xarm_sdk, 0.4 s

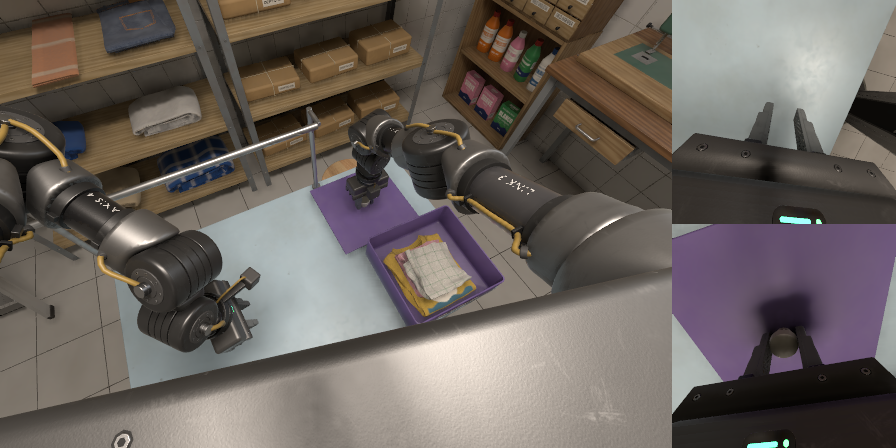R 608 -207 25, 0 0 -100, 25 -97 0, 33. L 296 128 182, 21 -20 -96, -94 -31 -14, 30. Base. Head -12 60. Camera 115 -14 796, 49 -10 -87, -21 -98 0
right.set_servo_cartesian([608.0, -206.5, 24.7, -179.9, 0.0, 14.7])
right.set_gripper_position(256)
left.set_servo_cartesian([296.4, 127.9, 181.8, -171.8, -14.8, -73.9])
left.set_gripper_position(233)
base.move(0.0, 0.0, 0.0)
head.move(-12.0, 60.0)

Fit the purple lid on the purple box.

right.set_servo_cartesian([607.2, -206.3, 27.5, -179.9, -0.1, 14.7])
right.set_gripper_position(179)
left.set_servo_cartesian([296.5, 127.6, 181.8, -171.8, -14.8, -73.9])
head.move(-12.1, 59.9)
